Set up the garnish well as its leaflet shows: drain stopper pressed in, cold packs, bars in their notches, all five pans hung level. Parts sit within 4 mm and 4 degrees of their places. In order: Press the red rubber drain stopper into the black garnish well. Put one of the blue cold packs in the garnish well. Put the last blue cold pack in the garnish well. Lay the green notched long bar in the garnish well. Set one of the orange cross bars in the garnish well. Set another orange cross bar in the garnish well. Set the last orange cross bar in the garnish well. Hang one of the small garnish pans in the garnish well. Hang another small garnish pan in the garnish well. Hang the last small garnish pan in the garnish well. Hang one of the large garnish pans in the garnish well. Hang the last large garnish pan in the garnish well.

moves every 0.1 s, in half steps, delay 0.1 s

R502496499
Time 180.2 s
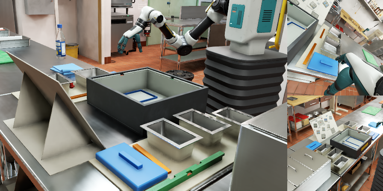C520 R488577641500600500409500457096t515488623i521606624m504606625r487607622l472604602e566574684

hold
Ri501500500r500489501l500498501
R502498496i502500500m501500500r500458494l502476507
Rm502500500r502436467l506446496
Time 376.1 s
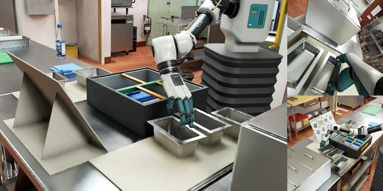C520 R530591462495600507551508414074t515512624i522611622m504591625r487613620l481534562e540556553

R494502509502490499500
hold
hold
hold
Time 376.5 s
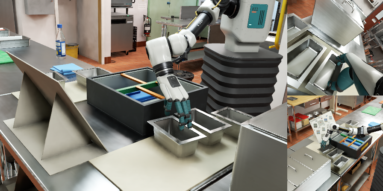C520 R529592463496600508557509418074t515512624i522611622m504591625r487613620l481534562e539554552

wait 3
R505514504
R505532504
R505542504499500503500
R502538503
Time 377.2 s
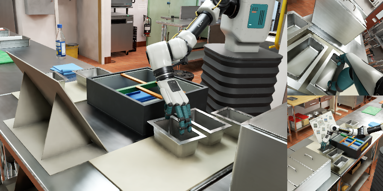C520 R529596463496600508556509418074t515512624i522611622m504591625r487613620l481534562e540556553

R502536503
R503536505
R502534503
R501530504
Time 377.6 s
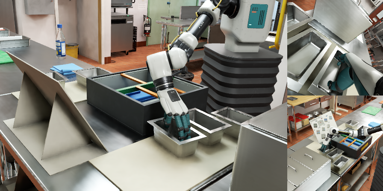C520 R530605463495600508556509418074t515512624i522611622m504591625r487613620l481534562e542558553

R502516503
hold
hold
hold
hold
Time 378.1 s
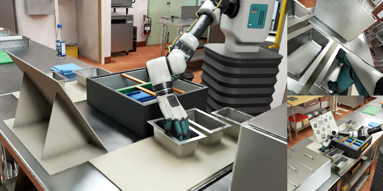C520 R529608463495600507556509418074t515512624i522611622m504591625r487613620l481534562e543559553

Rt500491500i501509495r499509495
R501496502t501482501i502508496r498515492
Rt501481500i502508496
Rt501482498i502507496
Rt500481494i501507495r499504498
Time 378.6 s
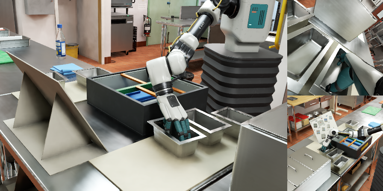C520 R529608463495600507556509418090t515499626i523618619m504591625r486624614l481534562e543559553

Rt502471488i501507495r499508495
Rt504468486i501507495r498512493
Rt507471487i501507495r497515489
Rt502472487r496517488
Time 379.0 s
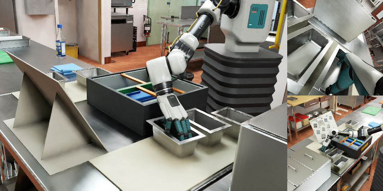C520 R530608463495600507556508418096t513495625i524620617m504591625r486621616l481534562e543559553

Rt502471485i500507495r495516489
hold
hold
hold
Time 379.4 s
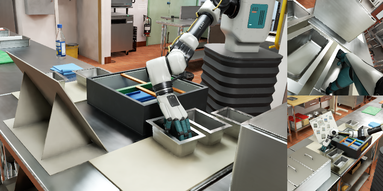C520 R530608463495600506556508418095t512495625i524620618m504591625r486621617l481534562e543559553

hold
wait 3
R501488504
R501474504
R501448502
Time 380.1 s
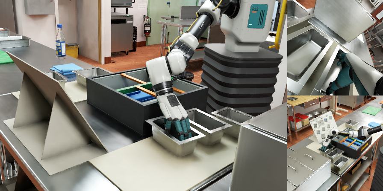C520 R529608463495600507556508418095t511495624i524619618m504591625r486620617l481534562e543559553

R503420501
R504396499
R504386499
R503382501
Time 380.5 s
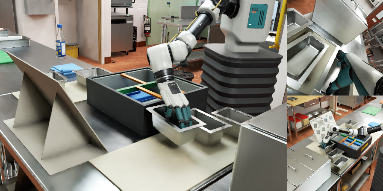C520 R529595463494600507556509418096t511494624i523618618m504591625r485619618l481534562e540556553

R503392501
R503412501
R503434501
R504464502
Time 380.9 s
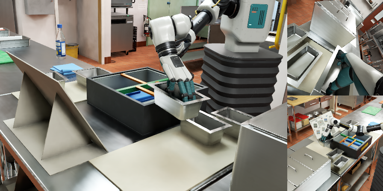C520 R530574462494600507556509418096t511494624i523618618m504591625r485619618l481534562e538549550

R502484503
R502494503
hold
hold
B496499496
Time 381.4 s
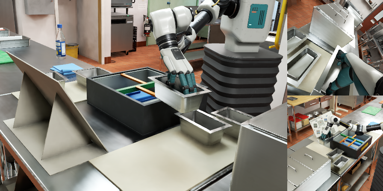C520 R530570462495600508556509418096t511494624i523618619m504591625r485619618l481534562e538548548

B485497486
B471496474
B459494463
B452493457
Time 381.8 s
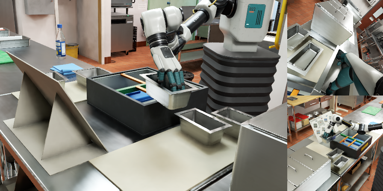C520 R520571474495599509552510415096t511494624i523618619m504591625r485619618l481534562e533548559

B454493457
B462495465
B474496476
hold
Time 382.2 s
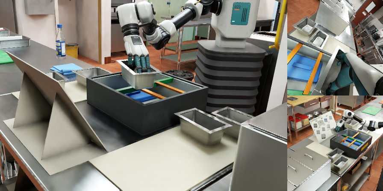C520 R498570511496600507541508409096t511493624i523618619m504591625r485619618l481534562e522548590

hold
hold
hold
hold
